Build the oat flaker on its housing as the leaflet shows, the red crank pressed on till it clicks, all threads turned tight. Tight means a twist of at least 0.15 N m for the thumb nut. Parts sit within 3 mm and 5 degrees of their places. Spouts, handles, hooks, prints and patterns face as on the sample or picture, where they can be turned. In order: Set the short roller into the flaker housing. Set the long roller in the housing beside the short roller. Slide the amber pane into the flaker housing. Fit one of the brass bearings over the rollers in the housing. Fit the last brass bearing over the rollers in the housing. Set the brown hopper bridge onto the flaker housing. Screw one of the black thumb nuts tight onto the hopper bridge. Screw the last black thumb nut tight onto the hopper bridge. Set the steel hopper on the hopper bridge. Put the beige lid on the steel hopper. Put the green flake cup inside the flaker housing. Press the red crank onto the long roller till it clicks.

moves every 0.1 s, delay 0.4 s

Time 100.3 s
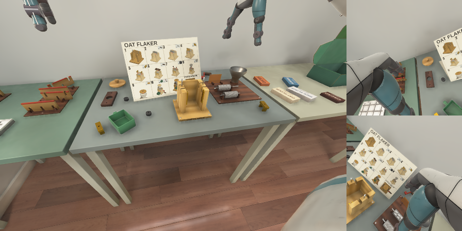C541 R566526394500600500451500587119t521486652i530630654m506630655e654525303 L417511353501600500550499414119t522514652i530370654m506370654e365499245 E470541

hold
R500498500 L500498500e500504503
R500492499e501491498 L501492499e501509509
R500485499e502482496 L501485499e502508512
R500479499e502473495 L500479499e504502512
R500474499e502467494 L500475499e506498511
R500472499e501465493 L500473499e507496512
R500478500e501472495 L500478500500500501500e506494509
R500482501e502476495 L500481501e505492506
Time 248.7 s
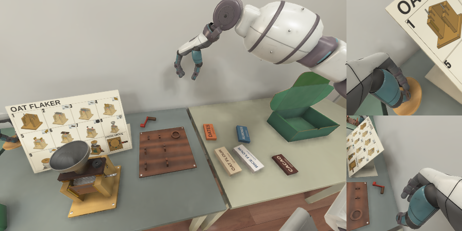C541 R517564392500600502414499551040t521528653i530588655m506589654e635541327 L319618343499600500493500400000t522452651i529437652m506428652e342547206 E470541

L519475452499507498500t500500502i500500501m500501502e502493454
L524478456499508499500t500497501m500504501e504494457
L520483471499506499500t500495500m500505500
L510492489t500497499m500501499
Lt501491497i500506498m500502498
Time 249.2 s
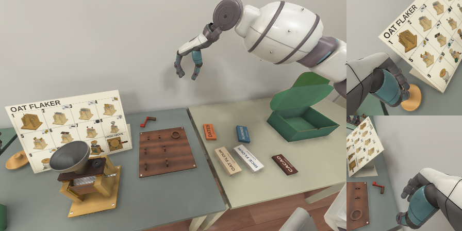C541 R517564392500600502414499551040t521528653i530588655m506589654e635541327 L329605317500600500480500402002t521454653i530435654m506429654e341542179 E470541

Lt501489497i500507498m500502499
Lt501497499i500503499m500501500
hold
Rt500502500i500499500m500499500 Lm500499501
Rt500506500i500495500m500495500 L498502503500501500500t500503500i500496500m500494501
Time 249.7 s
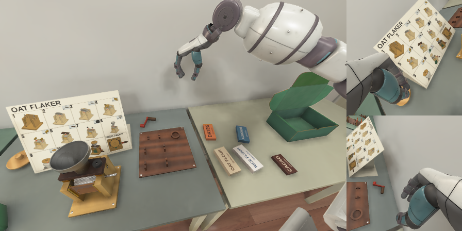C541 R517564392500600502414499551040t521528653i530588655m506589654e635541327 L335600307500600499474499403000t521450653i530436655m506434653e341541172 E470541

L496506507500502500500t500515500i500483501m500483501
Rt500505500i500495500m500495500 L493511512500504500500t500523501i500478501m500477501
Rt500504500i500495500m500495500 L490514516500505500500t500521500i500478500m500481500
Rt500504500i500495500m500495500 L488517519500506500500
Rt500504500i500495500m500495500 L486519522500507500500
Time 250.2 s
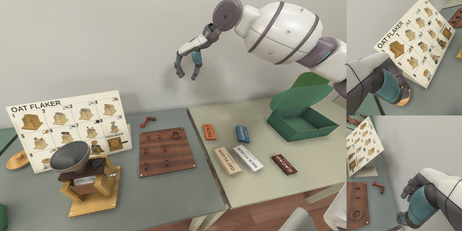C541 R517564392500600502414499551034t522531653i530585655m506586654e635541328 L334601308501600499473499404000t521452653i530434655m506431654e341542174 E470541

Rt500504500i500495500m500495500 L485521525500508500500
Rt500504500i500495500m500495500 L485522526500509501500e501509536
Rt499504500i500495500m500495500 L485523525501508501500e502509535
Rt499505500i500495500m500495500 L486522523501507501500e503511534
Rt500505500i500497500 L488522519500506500500e504512532
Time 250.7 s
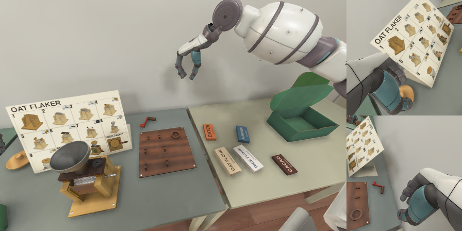C541 R517564392501600502414499551019t522538653i530577655m506578655e635541328 L328609318501600499463499407046t521475653i530408655m506408654e341546189 E470541

Rt500503499i500497499 L491521515500505500500e504510527
Rt500501500i500499500 L493518511500504501500
Rt500501500 L495516508500503501500
Ri500501500 L497512504
L499508501
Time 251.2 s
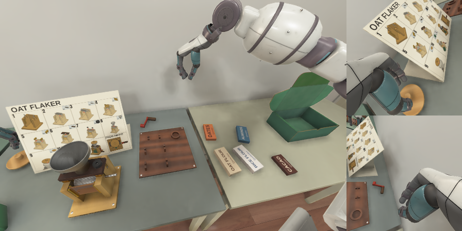C541 R517564392501600502414499551006t521545653i530570655m506571655e635541327 L321621330501600499450500413047t521475653i530408655m506408654e342552207 E470541

hold
L500501500
hold
hold
L501503500t500496500i500504500m500503500
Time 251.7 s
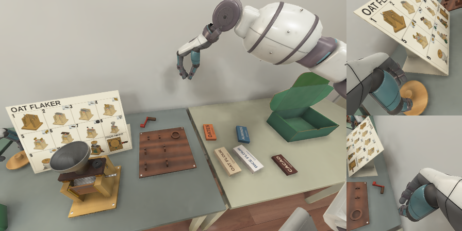C541 R517564392501600502414499551004t521546653i530570654m506571655e635541327 L319628332501600499447500415047t521475653i530408655m506408654e344555211 E470541

L501507500t500494500i500506500m500505500
L501513500i500506500m500505500
L500517500t500496500i500506500m500505500
L500517500t500497500i500506500m500505500
L500514500t500497500i500506500m500505500
L501509500t500497500i500506500m500505500
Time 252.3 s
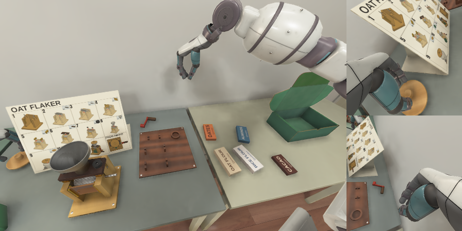C541 R517564392500600502414499551004t521546653i530570654m506571655e635541327 L320630332501600499447500415039t521471653i530413655m506412654e344557211 E470541

L500504500t500496500i500506500m500505500
Lt500496500i500506500m500505500
Lt500496500i500507499m500505500
Lt500496500i500507499m500505500
Lt500499500i500502500m500501500
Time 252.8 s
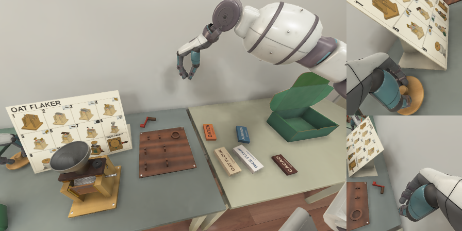C541 R517564392501600502414499551004t521546653i530570654m506571655e635541327 L320637332501600499447500415025t521467653i530422655m506420654e344560212 E470541

Lt501493498i499504498m500501499
Lt501487496i499508497m500503498
L500500500t501483495i499510496m500505498
L500495500
L501489500i500510497m501506498
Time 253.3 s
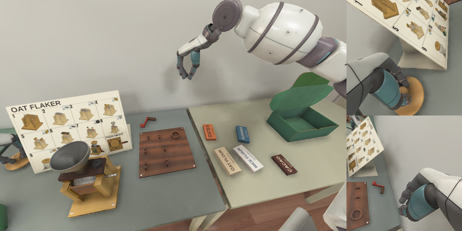C541 R517564392500600502414499551004t521546653i530570654m506571655e635541327 L320637332501600499447500415018t521464654i530428655m506424655e344560212 E470541

L502480498e497487494
L504471495
L508461490500501500500
L512455485
L515452482500502500500e495479473
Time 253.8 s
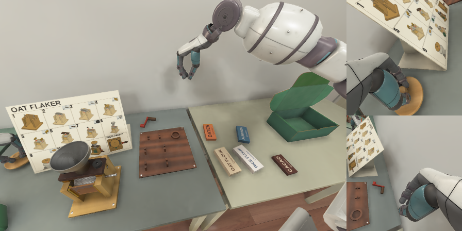C541 R517564392501600502414499551004t521546653i530570654m506571655e635541327 L320634332501600499447500415015t521462653i530430654m506424655e344557211 E470541

L516452480e496478473
L517451480500502499500e497480475
L517451480e498482476
L519454481499502499500e499485479
L521455482e500486480
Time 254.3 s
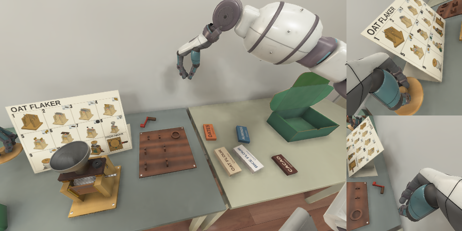C541 R517564392500600502414499551004t521546653i530570654m506571655e635541327 L325612325500600500446500416014t521462653i530430654m506424655e341547198 E470541

L529463485499502499500e501489481
R500500500 L537471489e501491483
L546481492500502499500e501494487
Re501501499 L551485494500502499500e500495491
L553486495e501494492
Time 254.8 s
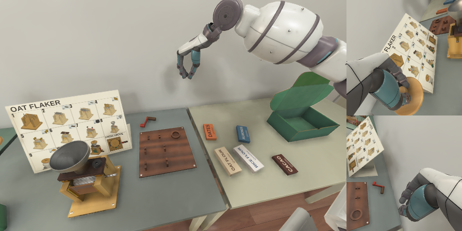C541 R517564392500600502414499551004t521546653i530570654m506571655e635541327 L336588315500600500444500417014t521462653i530430654m506424655e341539186 E470541

Re499503501 L554489495499502499500
L553485495t502485496i499508497m500507497e500495498
L553490494499502499500e500494501
L553484495e500492501
L554486495500502499500e500493505
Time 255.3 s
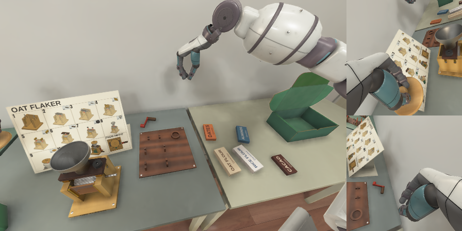C541 R517565393500600502414499551004t521546653i530570654m506571655e635541327 L361579311500600500441500419014t521462653i530430654m506424655e341537181 E470541

L553489495e500494509
L553486496500502500500e500490512
L553490494
L552492493500502499500
L549499491
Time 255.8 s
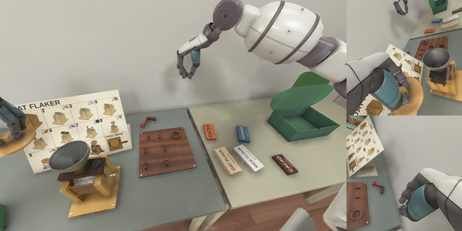C541 R517564392500600502414499551004t521546653i530570654m506571655e635541327 L390571308500600499438499421014t521462653i530430654m505424654e341532183 E470541

L544506491500502499500
L532513492e500500508
L519516495e500499503
L508514497e500501499
L502511499e499505498
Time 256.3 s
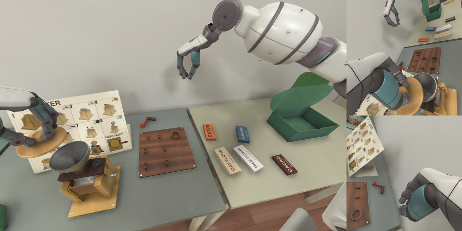C541 R517564392501600502414499551004t521546653i530570654m506571655e635541327 L417568304500600499436499423014t521462653i530430654m505424654e341530190 E470541

L500505500
hold
hold
L500500500
hold
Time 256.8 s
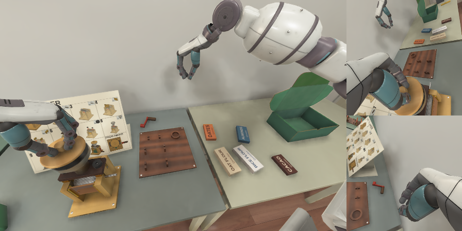C541 R517564392500600502414499551004t521546653i530570654m506571655e635541327 L424575302501600499436500423014t521462653i530430654m505424654e341531191 E470541

L500501500501500500500
L500502500
L501504500501500499500
L502506500
L501507500501500499500
L501507500
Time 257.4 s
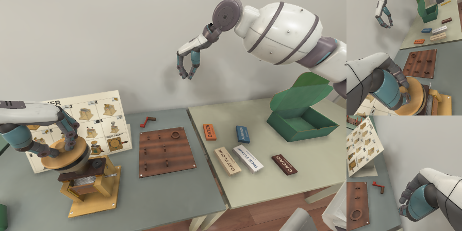C541 R517564392500600502414499551004t521546653i530570654m506571655e635541327 L424575302501600500436500423014t521462653i530430654m505424654e341531191 E470541

L500506500
L500504500
hold
hold
L500500500
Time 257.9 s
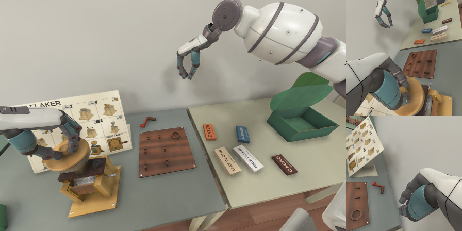C541 R517564392500600502414499551004t521546653i530570654m506571655e635541327 L425579302502600501436502424014t521462653i530430654m505424654e341533190 E470541

Lt500485496i500507497m501508496
Lt500489497i500505498m501506497
Lt500496499i500502499m500502499
Lt500501500i499500500m499500500
Li499499500m500499500
Lt500501500i500499500
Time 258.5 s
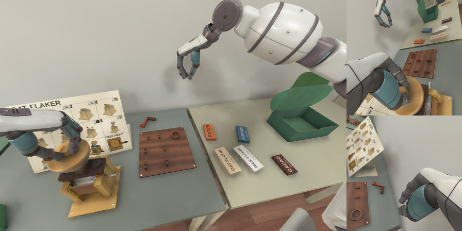C541 R517564392500600502414499551004t521546653i530570654m506571655e635541327 L425579302502600501436502423014t521462653i530430654m506424654e341533190 E470541

Li500499500m500499500
Lt500503500i500497500m500497500
Lt500507500i500491500m500493500
Li500488500
Lt500503500
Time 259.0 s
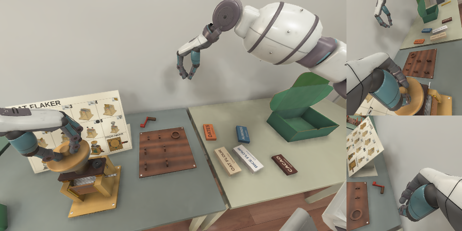C541 R517564392500600502414499551004t521546653i530570654m506571655e635541327 L425579302502600501436502423018t521464653i530428654m505422655e341533190 E470541

hold
Lt500499500
hold
hold
L500494500
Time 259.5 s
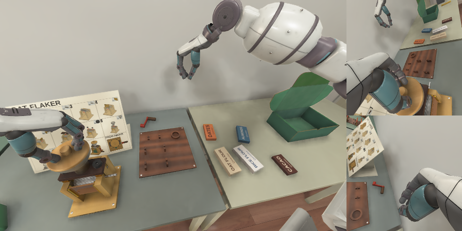C541 R517564392500600502414499551004t521546653i530570654m506571655e635541327 L425579302502600501436502423034t521470653i530416654m505415655e341533190 E470541

L500490500
L500492500
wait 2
L500500500
Li500499500
Lt500504501i499493502m501504497
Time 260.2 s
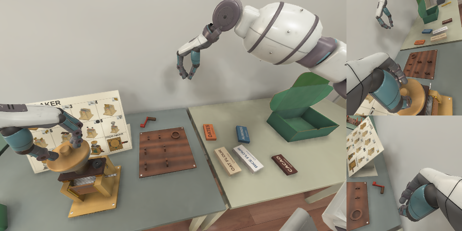C541 R517564392500600502414499551004t521546653i530570654m506571655e635541327 L425576302502600501436502423033t521469653i530416654m505415655e341532190 E470541

Lt500518503i497478503m501520483
Lt500533501i494468501m502530460
Lt500537498i493467497m502521455
Lt501526496i495477495m502508461
Li498489497m501501480
Lt500504499m500501490
hold
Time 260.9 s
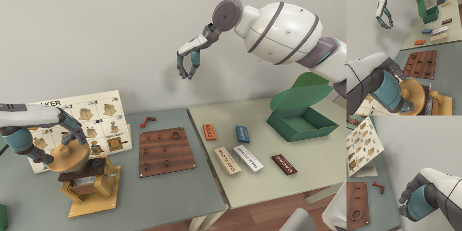C541 R517564392500600502414499551004t521546653i530570654m506571655e635541327 L425576302502600501436502423059t521494655i525387657m507443623e341532190 E470541

Lm500500498
L500499500t500494501i500502500
L496494499499500499500t500491501i499505501
L491487499t500489501i499507501
L482476498498501498500t500489501i500506500
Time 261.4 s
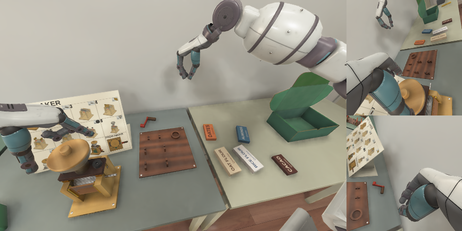C541 R517564392500600502414499551004t521546653i530570654m506571655e635541327 L425576302502600501436502423085t521514652i522371653m508446593e341532190 E470541

L474468497496501496500t500489500i500506499e500492489
L467475496496501495500t500489500i500503498e501495487
L462489495495501495500t500490500e500502485
L458508494495501495500t500490500i500503499e500509484
L456523494495501495500t500490500i500507500e500514484
